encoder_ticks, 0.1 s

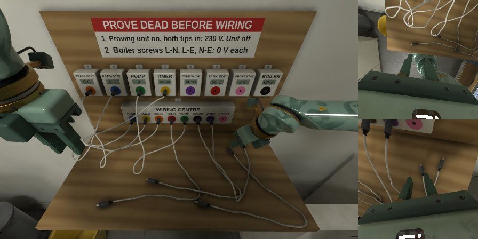R joints 112 51 -118 114 -123 61 -150, 516 -209 191, 40 18 -90, 40 -92 0, 31. L joints 139 57 -104 132 148 -106 101, 345 213 367, 13 -4 -99, -9 -100 2, 30. Torso joints 345. Base. Head 0 39. Camera 149 -1 593, 78 0 -63, 0 -100 0
3321,2630,704,3348,648,2737,338,31,3630,2698,863,3552,3736,844,3196,30,345,0,0,2048,2047,2492

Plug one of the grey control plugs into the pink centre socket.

3268,2630,696,3296,651,2675,298,31,3630,2697,863,3551,3736,844,3196,30,345,0,0,2048,2049,2491
